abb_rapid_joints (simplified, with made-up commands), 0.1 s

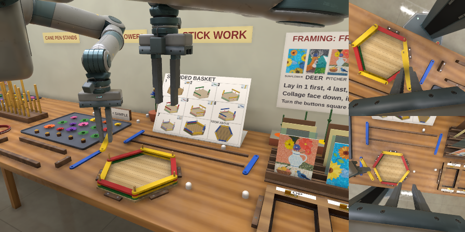R joints 79 48 -81 140 86 -96 69, 405 -199 281, 0 0 -100, 39 -92 0, 36. L joints 80 12 -118 134 61 -77 4, 314 31 115, 0 1 -100, -83 55 0, 17. Torso joints 805. Base. Camera 50 -682 440, 59 74 -32, 78 -62 -1
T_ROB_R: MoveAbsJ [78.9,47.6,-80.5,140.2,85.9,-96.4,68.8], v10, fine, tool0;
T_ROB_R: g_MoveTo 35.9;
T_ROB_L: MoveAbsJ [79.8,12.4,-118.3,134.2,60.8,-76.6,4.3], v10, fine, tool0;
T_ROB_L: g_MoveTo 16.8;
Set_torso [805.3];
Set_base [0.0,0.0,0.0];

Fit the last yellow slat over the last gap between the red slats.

T_ROB_R: MoveAbsJ [78.9,47.5,-80.5,140.2,85.9,-96.4,68.9], v10, fine, tool0;
T_ROB_L: MoveAbsJ [75.2,6.2,-119.6,130.7,58.0,-77.6,5.7], v300, fine, tool0;
T_ROB_L: g_MoveTo 0.0;
